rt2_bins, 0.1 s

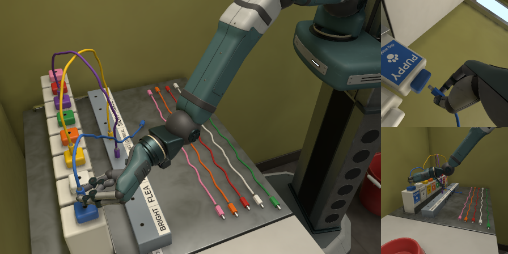R 766 417 215, 97 -8 -22, 9 100 1, 2, tips 17 35 123, 16 58 125, 7 45 63. Base. Camera 636 862 726, -13 -76 -64, -99 16 1

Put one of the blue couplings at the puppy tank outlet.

0 128 128 128 128 128 128 255 128 126 129 128 130 129 128 128 128 128 128 128
